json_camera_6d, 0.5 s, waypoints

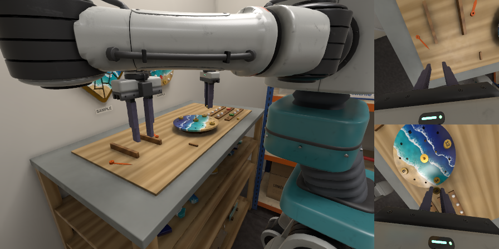R 112 -102 937, 2 94 35, -33 -32 89, 23. L -131 31 543, 2 94 35, 68 -27 68, 37. Base. Camera 334, -2 -94 -35
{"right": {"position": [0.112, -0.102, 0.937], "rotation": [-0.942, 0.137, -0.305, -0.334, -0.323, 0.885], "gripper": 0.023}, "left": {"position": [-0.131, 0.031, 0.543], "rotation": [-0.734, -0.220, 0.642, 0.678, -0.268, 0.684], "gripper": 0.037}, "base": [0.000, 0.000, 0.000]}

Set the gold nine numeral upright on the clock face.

{"right": {"position": [0.010, -0.061, 0.807], "rotation": [-0.940, 0.138, -0.312, -0.341, -0.322, 0.883], "gripper": 0.000}, "left": {"position": [-0.131, 0.031, 0.543], "rotation": [-0.735, -0.220, 0.642, 0.678, -0.268, 0.684], "gripper": 0.037}, "base": [0.000, 0.000, 0.000]}
